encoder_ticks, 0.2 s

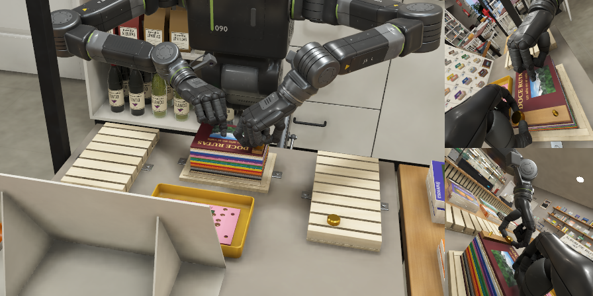R joints 86 35 -90 117 -161 35 -115, 500 61 884, 36 43 -83, 52 64 56, 0, tips 21 44 80, 17 49 125, 6 43 74, -10 40 66, -23 39 60. L joints 109 48 -101 94 112 -52 -27, 537 151 880, -1 1 -100, -40 92 1, 9, tips 22 -30 107, 18 -63 109, 6 -45 62, -10 -43 55, -22 -42 51. Torso joints 187. Camera 1548 304 1531, -82 -19 -54, -24 97 2
3029,2450,1028,3381,213,2451,735,0,21,44,80,17,49,125,6,43,74,-10,40,66,-23,39,60,3286,2592,898,3120,3322,1452,1745,9,22,-30,107,18,-63,109,6,-45,62,-10,-43,55,-22,-42,51,187

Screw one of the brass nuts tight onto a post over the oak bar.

3017,2443,1012,3367,212,2452,730,0,21,44,81,22,26,113,6,44,74,-10,40,67,-23,39,60,3309,2600,871,3139,3279,1488,1842,12,23,-28,107,18,-64,109,6,-45,62,-11,-44,55,-22,-42,51,187
